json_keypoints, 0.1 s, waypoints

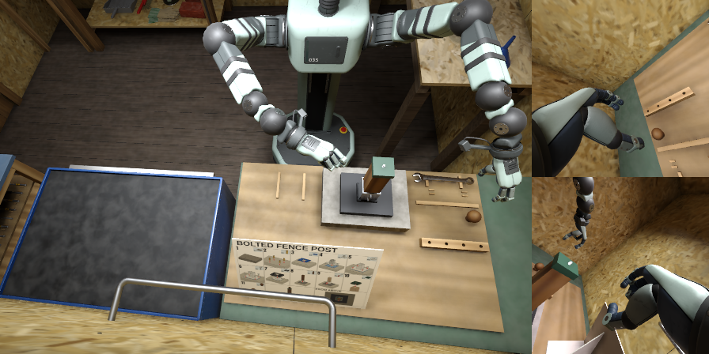R 613 31 387, 31 53 -79, 39 69 61, 20, tips 14 17 90, 14 62 92, 5 36 62, -8 34 56. L 610 460 302, -2 9 -100, -93 -37 -2, 64, tips 13 -1 105, 20 -78 105, 5 -78 105, -8 -34 56. Base. Camera 960 -54 1136, -38 -12 -92, -10 99 -9
{"right": {"points": [575.6, -32.7, 481.8, 604.8, 17.3, 374.8, 620.3, 44.6, 399.3], "thumb": [13.7, 16.7, 90.5], "index": [14.0, 62.0, 91.5], "middle": [5.2, 36.2, 61.9], "ring": [-8.2, 34.0, 55.5]}, "left": {"points": [612.7, 448.4, 421.6, 571.2, 444.1, 301.5, 649.0, 475.4, 302.8], "thumb": [12.5, -1.3, 104.7], "index": [19.7, -78.0, 105.3], "middle": [5.4, -77.6, 105.1], "ring": [-8.3, -33.8, 55.6]}, "base": [0.0, 0.0, 0.000]}

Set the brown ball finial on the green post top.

{"right": {"points": [575.7, -32.3, 482.5, 604.2, 17.0, 375.0, 620.2, 44.8, 399.5], "thumb": [13.6, 16.4, 90.4], "middle": [5.2, 36.5, 61.5], "ring": [-8.2, 34.2, 55.0]}, "left": {"points": [608.4, 462.5, 399.5, 567.2, 460.4, 279.3, 645.2, 490.4, 281.1], "thumb": [12.5, -0.9, 104.3], "index": [19.7, -77.6, 105.4], "middle": [5.4, -77.1, 105.1], "ring": [-9.1, -33.8, 55.5]}, "base": [0.1, -0.2, 0.000]}
